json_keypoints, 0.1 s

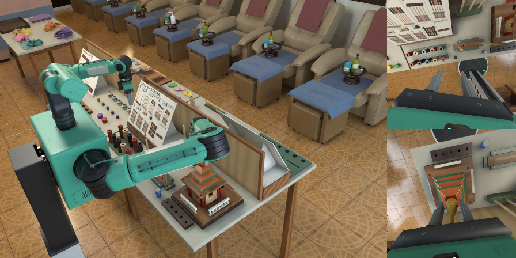R 580 -105 1102, 0 0 -100, -6 100 0, 38. L 445 362 1277, 0 0 -100, -29 -96 0, 46. Base. Camera -96 -1175 2166, 42 71 -57, 83 -55 -7
{"right": {"points": [579.5, -105.0, 1221.9, 581.6, -134.1, 1101.9, 578.1, -76.0, 1101.9]}, "left": {"points": [445.3, 361.9, 1397.3, 435.5, 330.7, 1277.2, 454.6, 393.9, 1277.4]}, "base": [0.0, 0.0, 0.000]}

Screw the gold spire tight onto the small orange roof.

{"right": {"points": [580.2, -104.1, 1222.3, 594.0, -129.7, 1102.3, 566.4, -78.4, 1102.3]}, "left": {"points": [445.4, 362.0, 1397.2, 435.6, 330.8, 1277.1, 454.7, 394.0, 1277.3]}}
